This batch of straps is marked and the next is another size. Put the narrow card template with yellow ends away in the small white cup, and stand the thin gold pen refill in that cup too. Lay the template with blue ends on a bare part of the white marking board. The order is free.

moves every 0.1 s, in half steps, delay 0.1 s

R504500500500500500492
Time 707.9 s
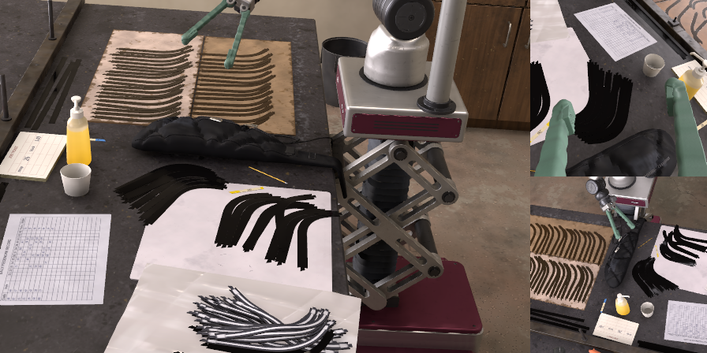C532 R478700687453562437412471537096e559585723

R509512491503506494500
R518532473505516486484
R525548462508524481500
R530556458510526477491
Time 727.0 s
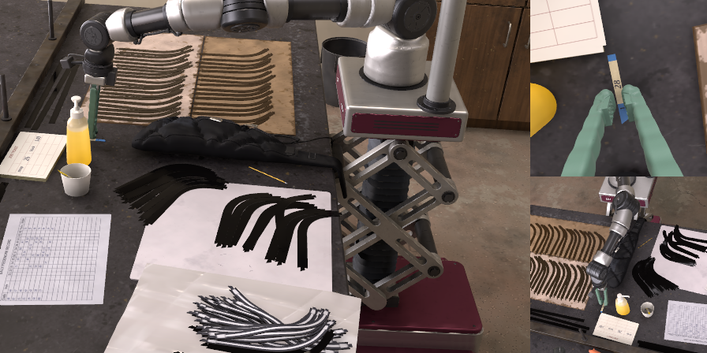C532 R409765708488599500503500600008e501670690

R504506502
R506504503
R508504501
R506506501
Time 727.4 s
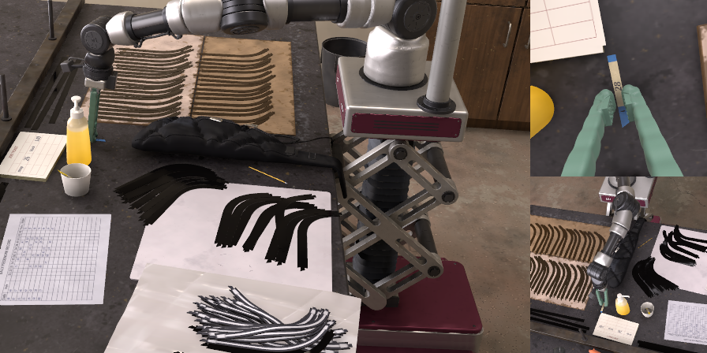C532 R409767708488599500503500600008e501671690

R506496501
hold
hold
R506496503
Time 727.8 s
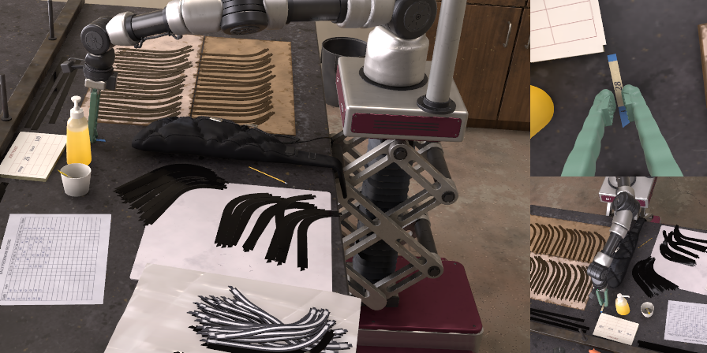C532 R409767707488599500503500600008e501671690

hold
hold
R506502503
R506506503500502500492
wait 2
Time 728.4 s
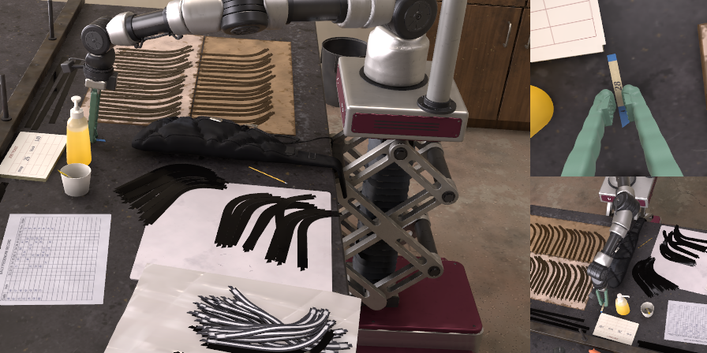C532 R409767707488599500503500600000e501671690

R506506504
hold
R506504504
R506502504
R506496504
R506490504
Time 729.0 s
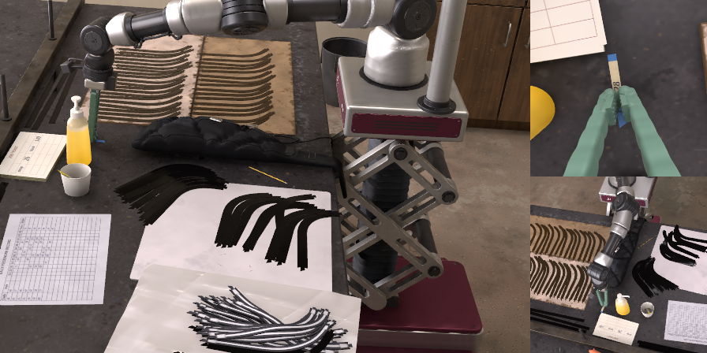C532 R409767707488599500503501600000e501671690

R506478503
R506466501
R506458501
R504456500
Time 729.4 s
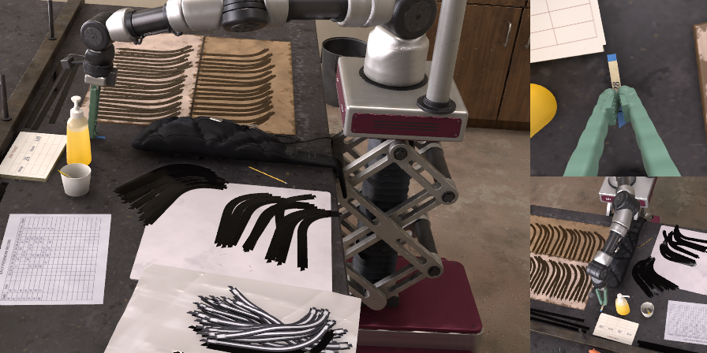C532 R409762708488599500503500600000e502667690

R506470501
hold
hold
R504498502
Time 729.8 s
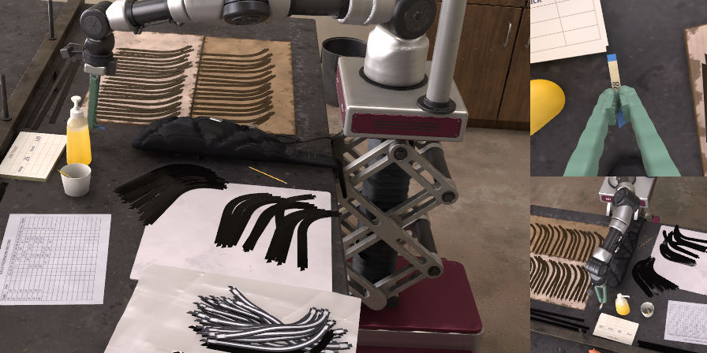C532 R409758707488599500503500600000e502665689

hold
hold
R506496501
hold
R516488495500500502500
